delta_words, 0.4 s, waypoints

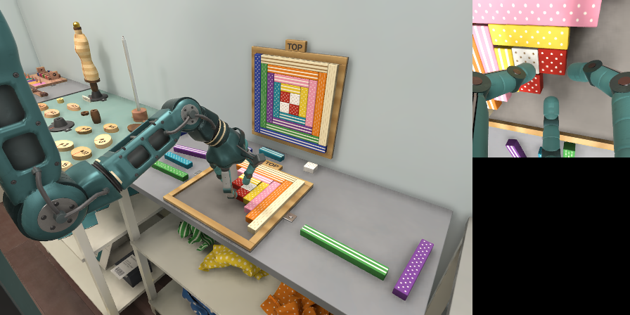R -17 433 589, 13 98 16, -92 18 -34, 39, tips 0 -28 152, 24 14 152, -24 14 152. Base. Camera 472, -2 52 86, 100 3 0

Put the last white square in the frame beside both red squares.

R right 46 up 12 away 30 tipaway 7 cw 7 tipright 3 close 13t500508500i495497500m505497500 B501500500
